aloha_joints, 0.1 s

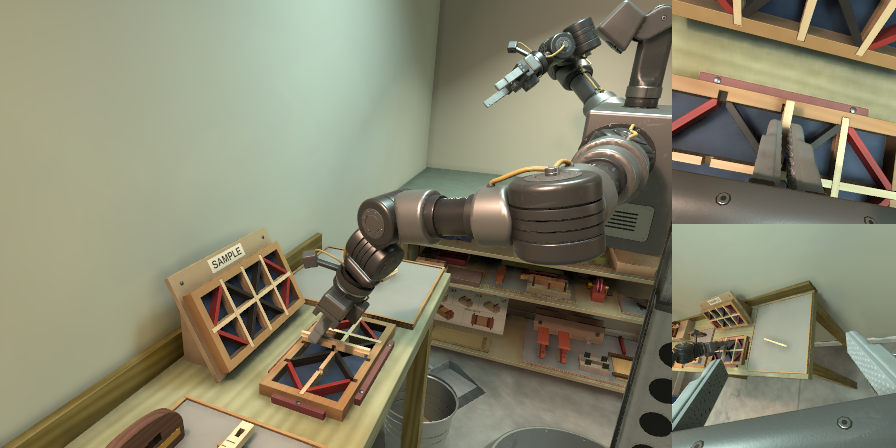R joints 128 43 -59 142 -73 11 14, 392 -108 452, 56 60 -58, 42 -80 -42, 110. L joints 110 90 -123 105 -50 -15 -70, 459 612 47, 48 8 -87, 16 -99 0, 7. Torso joints 723. Camera 32 1214 509, 52 -79 -32, -83 -55 2
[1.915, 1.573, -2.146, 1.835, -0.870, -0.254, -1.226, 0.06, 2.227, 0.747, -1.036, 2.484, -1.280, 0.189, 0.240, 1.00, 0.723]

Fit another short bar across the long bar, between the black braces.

[1.897, 1.570, -2.158, 1.829, -0.840, -0.256, -1.233, 0.00, 2.227, 0.746, -1.036, 2.484, -1.280, 0.189, 0.240, 1.00, 0.723]
